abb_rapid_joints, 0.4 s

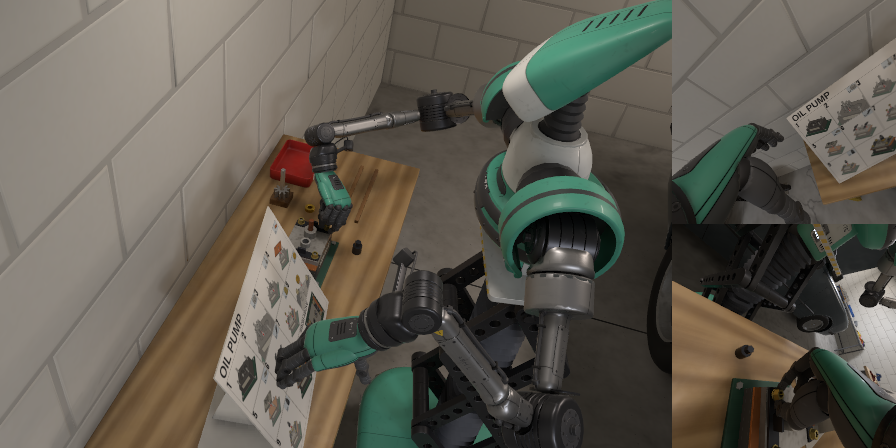R joints 39 44 -48 94 95 -86 -110, 404 -130 85, 20 23 -95, -75 66 0, 3, tips 11 33 123, 17 58 124, 6 44 70, -9 40 61, -21 39 56. L joints 2 57 41 118 66 -101 4, 372 466 342, 0 0 -100, -100 0 0, 96, tips 15 12 123, 21 -106 124, 4 -106 125, -13 -107 122, -28 -104 102. Torso joints 369. Base. Camera 390 1023 1132, 0 -74 -67, -99 -9 11
T_ROB_R: MoveAbsJ [39.3,43.5,-48.1,93.8,95.4,-86.0,-109.7], vmax, fine, tool0;
T_ROB_R: g_MoveTo 2.6;
T_ROB_R: Set_thumb [11.2,33.4,123.2];
T_ROB_R: Set_index [16.9,58.3,124.4];
T_ROB_R: Set_middle [6.1,43.7,70.4];
T_ROB_R: Set_ring [-9.2,39.7,61.4];
T_ROB_R: Set_little [-21.1,39.2,55.5];
T_ROB_L: MoveAbsJ [1.7,56.7,41.1,117.7,66.3,-101.2,3.9], vmax, fine, tool0;
T_ROB_L: g_MoveTo 96.0;
T_ROB_L: Set_thumb [15.0,12.0,123.1];
T_ROB_L: Set_index [21.1,-105.6,124.2];
T_ROB_L: Set_middle [4.0,-106.2,125.3];
T_ROB_L: Set_ring [-12.6,-106.9,121.5];
T_ROB_L: Set_little [-28.1,-104.4,102.2];
Set_torso [369.2];
Set_base [0.0,0.0,0.0];

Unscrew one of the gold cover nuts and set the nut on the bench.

T_ROB_R: MoveAbsJ [26.4,53.7,-43.0,111.9,80.0,-58.7,-68.3], vmax, fine, tool0;
T_ROB_R: g_MoveTo 4.7;
T_ROB_R: Set_thumb [13.3,31.4,123.4];
T_ROB_R: Set_index [16.6,60.1,123.6];
T_ROB_R: Set_middle [6.0,43.7,70.6];
T_ROB_R: Set_ring [-9.3,39.8,61.5];
T_ROB_R: Set_little [-20.8,39.2,55.7];
T_ROB_L: MoveAbsJ [1.8,56.8,41.0,117.7,66.3,-101.3,4.0], vmax, fine, tool0;
Set_base [0.1,-0.1,0.0];
